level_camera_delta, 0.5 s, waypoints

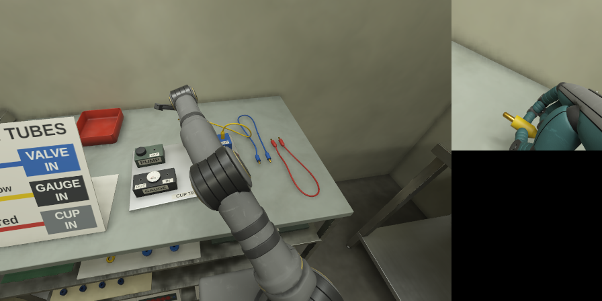R -149 501 637, -21 97 9, 18 -6 98, 2, tips 15 28 90, 16 48 91, 6 37 54. Base. Head -10 46. Camera 558, 0 72 69, 100 0 0

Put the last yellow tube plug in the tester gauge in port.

R483425463498479459498t502516491i503484490m500501498 B501499501 E500500
